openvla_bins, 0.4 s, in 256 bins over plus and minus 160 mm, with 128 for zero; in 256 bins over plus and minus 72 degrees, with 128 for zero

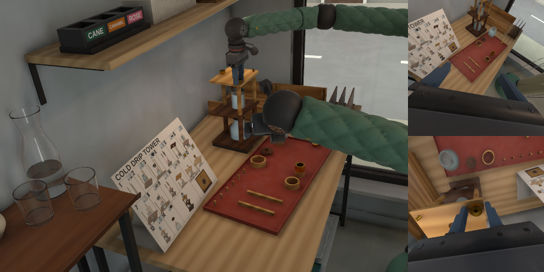R 141 -230 1608, 9 87 49, -49 46 -74, 40. L 172 -12 1014, 4 19 98, 100 -9 -2, 110. Camera 927, -9 -87 -49

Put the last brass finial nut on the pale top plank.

129 110 117 128 127 127 93 128 128 128 128 128 128 255
